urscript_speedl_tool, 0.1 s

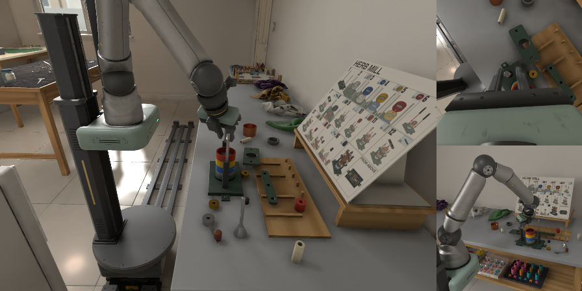R 34 319 666, 25 86 44, 87 0 -49, 28. Base. Camera 1240, 1 47 88, 100 -3 0

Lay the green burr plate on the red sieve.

speedl(in_tool([0.124, -0.001, -0.022, 0.00, 0.00, 0.00]), a=5)
rq_move(190)
set_base([0.000, 0.000, 0.00])
